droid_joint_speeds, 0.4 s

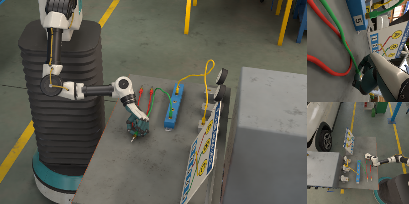R joints -9 34 103 -17 -72 22, 362 -531 6, -22 -60 -77, 94 -34 0, 2, tips 18 34 107, 18 58 108, 7 43 69, -10 40 61, -21 39 56. Torso joints 352. Base. Camera 412 -1885 1214, 1 80 -60, 100 1 3

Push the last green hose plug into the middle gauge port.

[-0.03, 0.21, 0.25, 0.19, -0.24, 0.02, 1.00, -0.004, -0.026, 0.015, -0.007, 0.023, 0.015, 0.000, 0.000, -0.009, 0.000, 0.001, -0.010, -0.002, 0.001, -0.007, 0.000, 0.000, 0.000, 0.000]
